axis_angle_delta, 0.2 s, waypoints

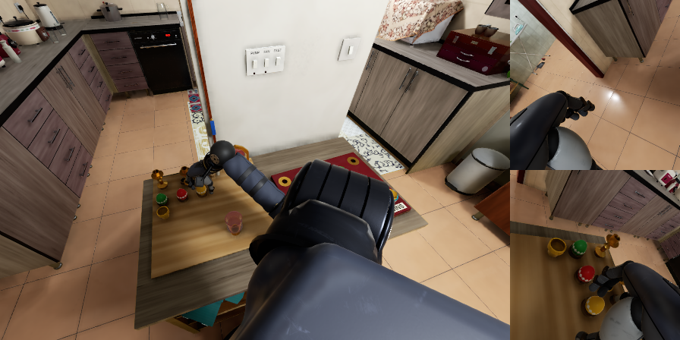R 477 -383 135, -1 0 -100, 100 10 -1, 57, tips 15 11 124, 24 82 126, 7 83 126, -10 40 66, -21 39 59. L 399 340 297, 0 0 -100, -98 -20 0, 96, tips 15 12 123, 21 -106 124, 4 -106 125, -13 -107 122, -28 -104 102. Base. Head -61 47. Camera 88 -70 726, 33 -60 -73, -88 -48 0

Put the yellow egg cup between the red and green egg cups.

right position: 3.8 3.7 -0.9; rotation: 0.05 -0.10 0.99 4.5; gripper: 5.6; thumb: 0.0 0.0 0.0; index: 0.0 0.0 0.0; middle: 0.0 0.0 0.0; ring: 0.0 0.1 -0.1; little: 0.1 0.0 -0.1
left position: 0.0 0.0 0.0
base: 0.0 0.0 0.0
